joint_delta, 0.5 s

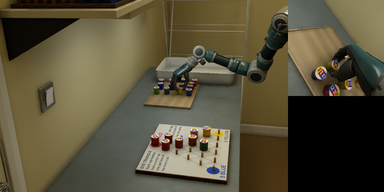R joints -16 24 71 93 45 -74 -30, 223 -648 44, 4 -2 -100, 85 -52 5, 26, tips 15 27 124, 24 68 125, 6 68 125, -10 40 64, -21 39 58. Torso joints 792. Base. Camera 1589 512 708, -64 -68 -37, -72 69 -4

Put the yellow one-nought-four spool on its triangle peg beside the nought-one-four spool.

R501540509567516417544484t501512497i499492498m500493498r500500496l501500496 B500500500
